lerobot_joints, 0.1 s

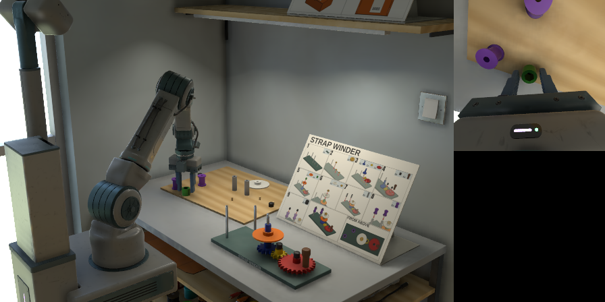R joints -15 42 29 95 -26 50 23, 503 320 33, 0 0 -100, 53 -85 0, 40. Torso joints 485. Base. Camera -577 -1307 793, 59 75 -30, 79 -62 -1
{"j1.pos": -15.4, "j2.pos": 42.0, "j3.pos": 29.4, "j4.pos": 94.9, "j5.pos": -25.6, "j6.pos": 49.9, "j7.pos": 22.9, "grip.pos": 36, "t1.pos": 485.3, "forward.pos": 0.0, "left.pos": 0.0, "turn_left.pos": 0.0}

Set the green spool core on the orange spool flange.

{"j1.pos": -15.5, "j2.pos": 42.3, "j3.pos": 29.1, "j4.pos": 95.3, "j5.pos": -25.8, "j6.pos": 49.1, "j7.pos": 23.1, "grip.pos": 36, "t1.pos": 485.4, "forward.pos": 0.0, "left.pos": 0.0, "turn_left.pos": 0.0}
